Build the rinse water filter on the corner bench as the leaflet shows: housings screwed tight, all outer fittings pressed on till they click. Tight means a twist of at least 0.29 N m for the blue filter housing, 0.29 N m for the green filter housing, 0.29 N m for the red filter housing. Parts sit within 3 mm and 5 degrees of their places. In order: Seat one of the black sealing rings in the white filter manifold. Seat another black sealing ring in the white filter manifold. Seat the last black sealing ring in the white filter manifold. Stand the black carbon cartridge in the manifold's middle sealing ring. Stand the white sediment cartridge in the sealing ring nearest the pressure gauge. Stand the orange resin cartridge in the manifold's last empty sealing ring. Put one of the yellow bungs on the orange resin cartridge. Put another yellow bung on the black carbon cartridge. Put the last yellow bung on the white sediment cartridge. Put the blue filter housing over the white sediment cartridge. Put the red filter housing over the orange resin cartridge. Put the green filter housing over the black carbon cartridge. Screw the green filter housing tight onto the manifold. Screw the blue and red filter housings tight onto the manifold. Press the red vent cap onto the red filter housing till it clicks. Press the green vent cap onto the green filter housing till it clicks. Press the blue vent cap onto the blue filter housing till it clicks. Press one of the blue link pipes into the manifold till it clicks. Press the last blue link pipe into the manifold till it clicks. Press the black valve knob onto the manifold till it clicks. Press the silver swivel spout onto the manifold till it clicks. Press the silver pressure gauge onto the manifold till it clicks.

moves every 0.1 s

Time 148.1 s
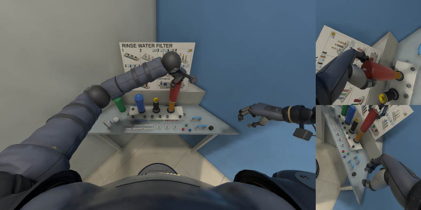C555 R609618303500600500439500579025t515527625i523566626m507567626r490541566l479539560e638528220 L531611359488599511436500423050t515487624i524421625m507422625r490458556l478458551e446583312 E500555

L499526500
L500529500
L500532499
L500534499
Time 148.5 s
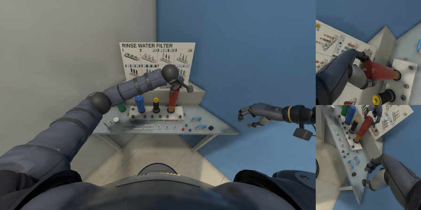C555 R609617303500600500439500579025t515527625i523566626m507567626r490541566l479539560e638528219 L531622359488599511436500423050t515487624i524421625m507422625r490458556l478458551e446589309 E500555

L500536500e499514493
L499535500e499513493
L499529499e500511494
L500520499
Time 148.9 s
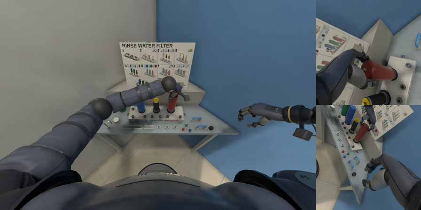C555 R609618303500600500439500579025t515527625i523566626m507567626r490541566l479539560e638528219 L530638359488599511436500423050t515487624i524421625m507422625r490458556l478458551e445595306 E500555

L500510499
L500503500
L500500500
hold
